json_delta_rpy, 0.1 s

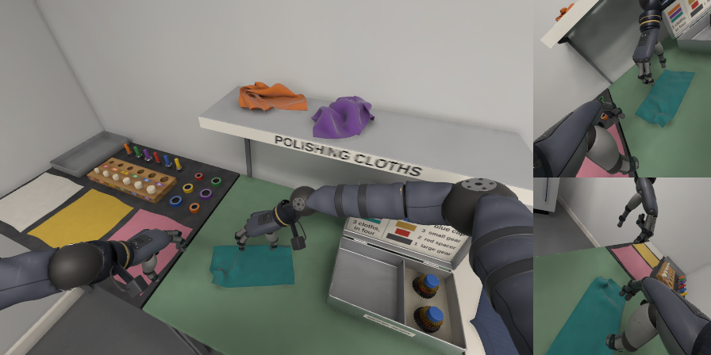R 494 26 109, 1 7 -100, 3 100 7, 70, tips 15 5 124, 24 90 126, 6 89 125, -10 40 66, -21 39 60. L 415 242 173, 8 -5 -100, -90 43 -9, 70, tips 15 -4 125, 24 -90 125, 6 -89 125, -10 -40 66, -21 -39 60. Head 0 43. Camera 133 0 721, 73 0 -68, 0 -100 0

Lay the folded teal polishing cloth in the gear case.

{"right": {"position": {"x": 0.4, "y": 3.7, "z": -8.1}}}
